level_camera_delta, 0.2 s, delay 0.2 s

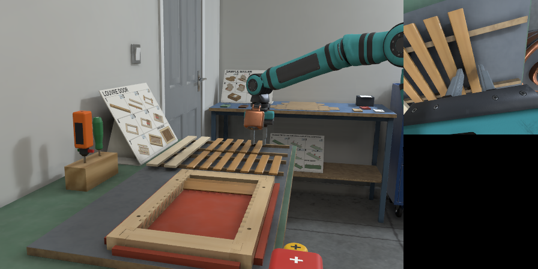R 223 332 1496, 0 100 0, 96 0 -26, 33. Camera 387, 0 20 98, 100 0 0

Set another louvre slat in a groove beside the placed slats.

R500514500500500500499
